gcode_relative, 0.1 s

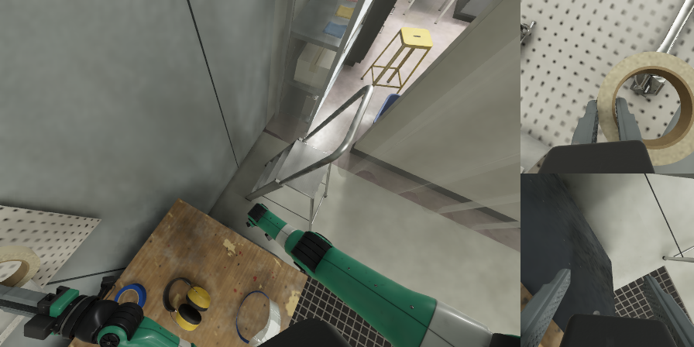R 332 -55 -14, 0 0 -100, 0 -100 0, 80. L 383 492 440, 65 73 24, 52 -64 56, 18. Camera 251 -24 846, 33 -15 -93, -43 -90 0

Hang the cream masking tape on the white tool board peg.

T2 G91 G1 X-0.1 Y0.4 Z1.1 A0.2 B-0.2 C0.1 S0.1
